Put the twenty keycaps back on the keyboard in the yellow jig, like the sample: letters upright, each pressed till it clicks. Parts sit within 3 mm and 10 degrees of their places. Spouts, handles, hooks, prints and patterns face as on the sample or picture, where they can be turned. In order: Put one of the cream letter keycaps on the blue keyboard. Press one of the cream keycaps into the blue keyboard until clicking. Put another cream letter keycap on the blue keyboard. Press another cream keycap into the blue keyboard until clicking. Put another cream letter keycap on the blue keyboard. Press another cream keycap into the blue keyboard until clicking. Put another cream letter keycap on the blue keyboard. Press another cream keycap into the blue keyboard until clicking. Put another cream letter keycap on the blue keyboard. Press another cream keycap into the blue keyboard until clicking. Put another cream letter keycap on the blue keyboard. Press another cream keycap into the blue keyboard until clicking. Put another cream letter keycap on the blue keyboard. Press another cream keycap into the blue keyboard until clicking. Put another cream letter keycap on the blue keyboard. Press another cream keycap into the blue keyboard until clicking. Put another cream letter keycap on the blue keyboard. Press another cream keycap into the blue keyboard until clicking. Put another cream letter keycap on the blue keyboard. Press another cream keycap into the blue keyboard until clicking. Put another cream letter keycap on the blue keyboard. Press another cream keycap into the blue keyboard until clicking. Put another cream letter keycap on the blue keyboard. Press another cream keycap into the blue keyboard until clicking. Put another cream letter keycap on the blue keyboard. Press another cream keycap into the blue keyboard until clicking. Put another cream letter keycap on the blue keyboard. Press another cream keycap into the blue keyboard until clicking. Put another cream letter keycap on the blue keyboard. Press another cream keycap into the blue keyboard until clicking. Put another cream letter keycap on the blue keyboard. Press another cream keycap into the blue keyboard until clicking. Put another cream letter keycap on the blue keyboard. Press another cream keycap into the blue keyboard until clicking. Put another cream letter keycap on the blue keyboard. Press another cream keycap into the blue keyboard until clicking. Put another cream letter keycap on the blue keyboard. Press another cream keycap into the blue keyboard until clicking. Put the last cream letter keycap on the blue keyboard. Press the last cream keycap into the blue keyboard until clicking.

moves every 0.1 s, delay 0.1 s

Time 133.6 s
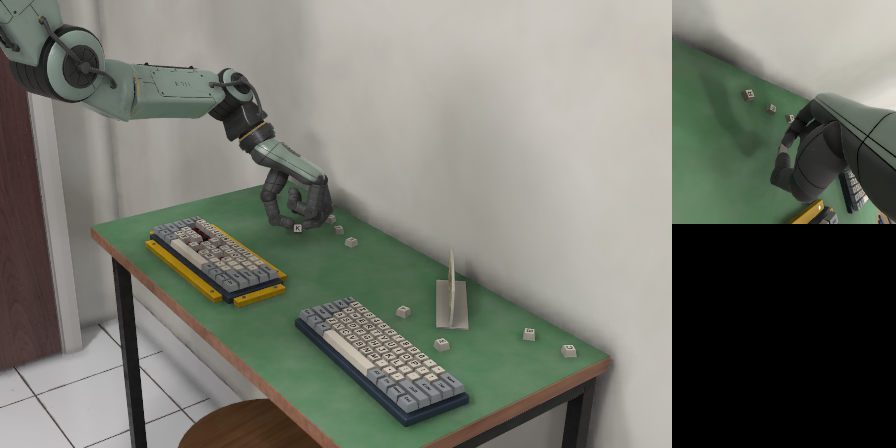C524 R484659596499596471600500498002t523540628i525569631m508553579r487551571e406573544

R497500501488486499500
R496501501488486498500
R495501500488486497500
R495501500488485497500
R496502500488485496500
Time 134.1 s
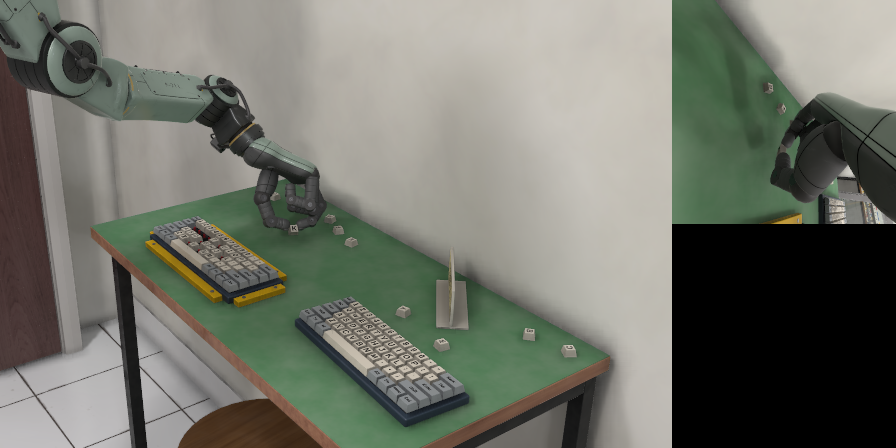C524 R482658596513586451597500525002t523540628i525569631m508553579r487551571e404572547

R496502500489486495500
R495503500489486495500
R495503499489486494500
R495504499489486494500
R496505499491488494500
